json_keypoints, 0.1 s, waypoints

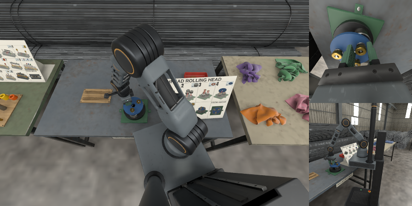R 404 179 116, 0 0 -100, 100 3 0, 34. Base. Head -20 63. Camera -1 145 800, 43 -16 -89, -34 -94 0
{"arm": {"points": [404.0, 179.2, 236.0, 376.7, 178.3, 116.1, 430.4, 180.0, 115.9]}, "base": [0.0, 0.0, 0.000], "head": [-0.351, 1.095]}

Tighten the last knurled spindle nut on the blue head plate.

{"arm": {"points": [403.8, 179.0, 236.8, 384.1, 160.1, 116.9, 422.9, 197.3, 116.7]}, "base": [-0.1, 0.0, -0.001], "head": [-0.350, 1.092]}
